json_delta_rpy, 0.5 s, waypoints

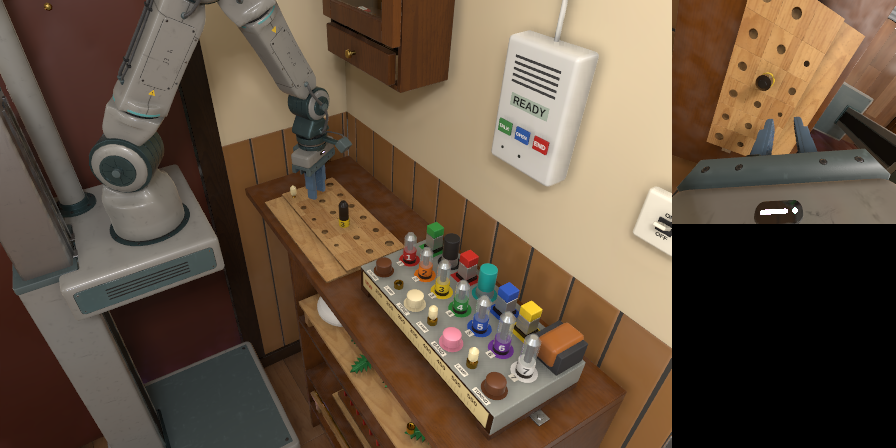R 436 -32 111, 0 -1 -100, -84 -54 0, 28. Base. Camera 39 -954 776, 34 72 -61, 88 -46 -5

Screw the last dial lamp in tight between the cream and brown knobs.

{"arm": {"position": {"x": -5.2, "y": 133.2, "z": -34.9}, "rotation": {"roll": 0.3, "pitch": 0.2, "yaw": 50.1}}}
